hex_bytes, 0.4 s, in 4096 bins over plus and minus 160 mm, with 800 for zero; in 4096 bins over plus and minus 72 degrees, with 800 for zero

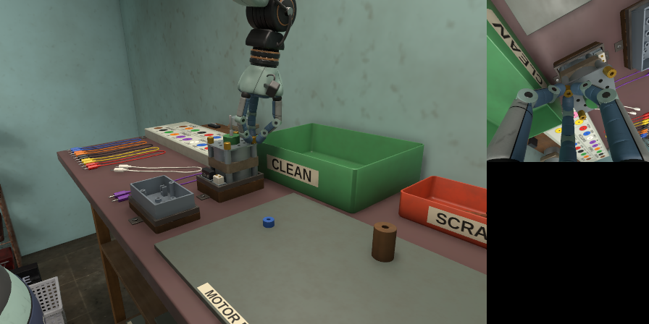R 14 179 719, -17 99 2, -93 -17 32, 9, tips 0 -12 146, 12 6 146, -10 6 146. Base. Camera 300, -1 31 95, 100 5 0

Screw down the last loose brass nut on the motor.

7FD8037FC7F47F9D9DFFF8008008007F47F97F3800800800800800800
